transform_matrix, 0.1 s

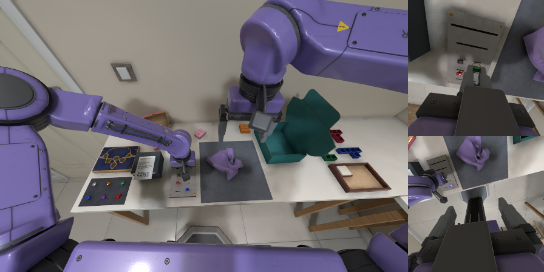R 348 -88 380, 0 0 -100, 0 -100 0, 94. L 392 90 73, 0 0 -100, 9 -100 0, 15. Base. Camera 126 2 645, 63 2 -78, 3 -100 0
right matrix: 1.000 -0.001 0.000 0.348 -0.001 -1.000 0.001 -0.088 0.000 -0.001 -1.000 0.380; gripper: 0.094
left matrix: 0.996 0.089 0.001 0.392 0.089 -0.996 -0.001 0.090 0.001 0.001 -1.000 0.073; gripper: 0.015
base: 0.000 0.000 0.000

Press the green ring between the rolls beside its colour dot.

right matrix: 1.000 -0.001 0.000 0.348 -0.001 -1.000 0.000 -0.088 0.000 0.000 -1.000 0.380
left matrix: 0.986 0.167 0.001 0.439 0.167 -0.986 -0.001 0.115 0.000 0.001 -1.000 0.105; gripper: 0.000
